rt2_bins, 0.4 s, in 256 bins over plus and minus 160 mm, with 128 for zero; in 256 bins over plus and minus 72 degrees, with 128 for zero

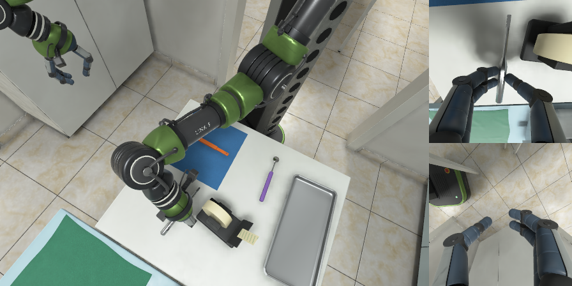R 680 -63 141, 0 0 -100, 100 0 0, 29, tips 0 -23 145, 12 22 146, -12 22 146. L 597 406 57, 0 0 -100, -39 92 0, 10, tips 0 16 145, 12 -11 146, -12 -11 146. Base. Camera 603 524 669, -27 -36 -89, -86 50 7

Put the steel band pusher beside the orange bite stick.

0 128 128 128 128 128 128 197 128 128 128 128 128 128 128 128 128 79 80 162 141 132 80 255 128 128 128 128 128 128 128 128 128 128 128 128
